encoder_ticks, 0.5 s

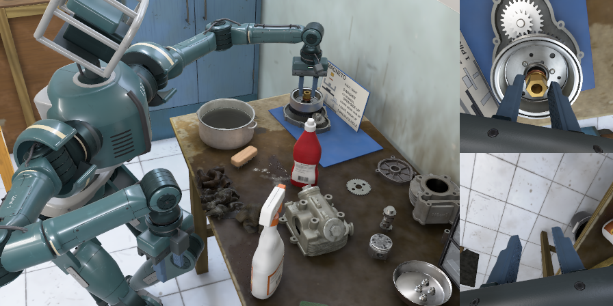R joints 112 70 -94 114 -77 101 -119, 388 -315 178, 1 0 -100, 25 97 0, 40. L joints 83 79 -76 72 87 -97 102, 425 581 98, 0 -1 -100, -95 -31 0, 31. Torso joints 255. Base. Camera 762 -902 1001, -30 73 -61, 92 38 0
3321,2839,975,3350,1175,3198,690,40,2994,2942,1189,2872,3035,946,3207,31,255,0,0,2048

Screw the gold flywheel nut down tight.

3319,2840,973,3352,1173,3195,690,40,2981,2942,1202,2872,3032,947,3733,31,257,0,0,2048
